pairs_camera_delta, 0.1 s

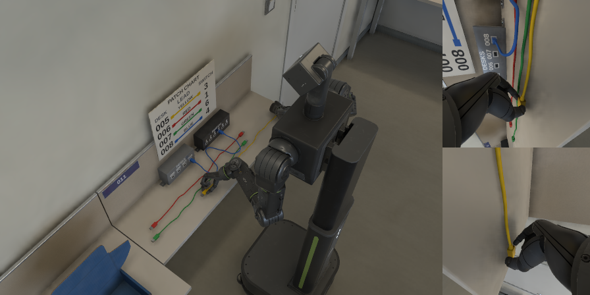R 310 -194 2165, 46 -3 89, -80 -45 39, 16, tips 13 19 104, 13 59 105, 6 36 62, -9 34 55, -18 33 50. L -71 195 1848, -43 89 17, 79 46 -41, 5, tips 13 -27 103, 13 -52 104, 6 -36 61, -8 -34 55, -18 -33 50. Base. Camera 1554, -2 -64 -77

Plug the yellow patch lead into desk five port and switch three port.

R: position x=+0 y=+1 z=+1 rotation rx=+0.0 ry=-0.1 rz=+0.0 grip=-1 thumb thumb_x=+0 thumb_y=+0 thumb_z=+0 index index_x=+0 index_y=+0 index_z=-1 middle middle_x=+0 middle_y=+0 middle_z=+0 ring ring_x=+0 ring_y=+0 ring_z=+0 little little_x=+0 little_y=+0 little_z=+0 | L: position x=+0 y=+2 z=+1 rotation rx=+0.0 ry=-0.2 rz=-0.2 grip=+7 thumb thumb_x=-1 thumb_y=+4 thumb_z=+1 index index_x=-1 index_y=-5 index_z=+1 middle middle_x=-1 middle_y=+0 middle_z=+1 ring ring_x=+0 ring_y=+1 ring_z=+1 little little_x=+0 little_y=+0 little_z=+0 | base forward=+0 left=+0 turn_left=+0.0
